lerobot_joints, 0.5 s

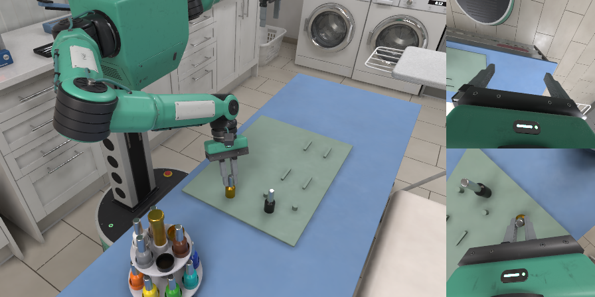R joints 95 40 -115 118 -117 81 124, 537 -210 64, 29 -24 -93, -65 -76 0, 16. L joints 110 91 -81 133 110 -111 45, 338 422 309, 1 0 -100, 0 100 0, 110. Torso joints 613. Base. Camera 881 -823 721, -41 68 -61, 85 52 1
{"right_j1.pos": 95.2, "right_j2.pos": 40.2, "right_j3.pos": -115.3, "right_j4.pos": 118.4, "right_j5.pos": -117.0, "right_j6.pos": 80.6, "right_j7.pos": 124.3, "right_grip.pos": 15, "left_j1.pos": 109.9, "left_j2.pos": 91.5, "left_j3.pos": -81.0, "left_j4.pos": 132.9, "left_j5.pos": 109.7, "left_j6.pos": -110.8, "left_j7.pos": 44.9, "left_grip.pos": 100, "t1.pos": 613.1, "forward.pos": 0.0, "left.pos": 0.0, "turn_left.pos": 0.0}

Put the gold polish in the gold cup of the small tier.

{"right_j1.pos": 96.8, "right_j2.pos": 41.0, "right_j3.pos": -114.1, "right_j4.pos": 119.2, "right_j5.pos": -115.0, "right_j6.pos": 82.0, "right_j7.pos": 123.6, "right_grip.pos": 0, "left_j1.pos": 109.9, "left_j2.pos": 91.5, "left_j3.pos": -81.0, "left_j4.pos": 132.9, "left_j5.pos": 109.7, "left_j6.pos": -110.9, "left_j7.pos": 44.9, "left_grip.pos": 100, "t1.pos": 613.2, "forward.pos": 0.1, "left.pos": 0.1, "turn_left.pos": 0.0}
